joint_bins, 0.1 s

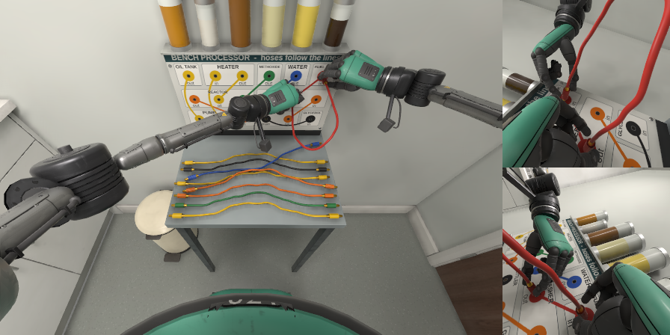R joints 72 56 -82 74 -3 35 43, 649 -210 249, 72 38 -59, 4 82 57, 11, tips 15 29 124, 15 65 126, 6 44 71, -10 41 63, -22 39 57. L joints 62 12 -76 62 -44 5 71, 648 -127 169, 68 -36 -64, -10 82 -57, 10, tips 15 -29 125, 15 -65 126, 6 -43 72, -10 -40 63, -22 -40 57. Torso joints 312. Base. Head 0 50. Camera 103 0 579, 59 0 -80, 0 -100 0

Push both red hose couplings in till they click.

127 130 128 131 128 127 128 28 128 128 128 128 128 128 128 128 128 128 128 129 128 128 129 128 130 126 131 129 126 129 27 128 128 128 128 128 128 128 128 129 128 128 128 128 128 128 128 128 128 128 128 128
